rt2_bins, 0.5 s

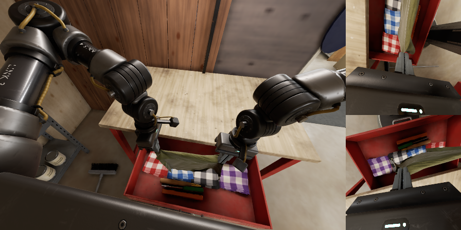R 333 -127 990, -9 14 -99, 0 99 14, 2. L 331 117 994, -8 -14 -99, -100 0 8, 1. Base. Camera 126 14 1458, 63 12 -77, 18 -98 0

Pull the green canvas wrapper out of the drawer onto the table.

0 144 129 153 125 117 127 255 144 128 152 132 118 128 255 128 128 128
